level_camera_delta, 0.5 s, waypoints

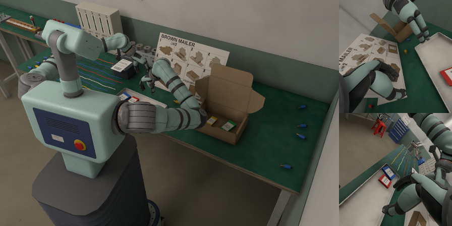R -158 915 1110, 0 100 -1, -79 0 61, 50, tips 13 8 105, 18 71 105, 3 71 105. L -198 911 1272, 0 100 0, -98 0 20, 34, tips 13 -16 105, 17 -63 105, 3 -62 105. Base. Camera 1037, -4 70 72, 100 5 0

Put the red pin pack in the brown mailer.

R400551550501494500499t500500500i500500500m500500500 L500500500500500500501t500500499i500500500m500500500 B500500500
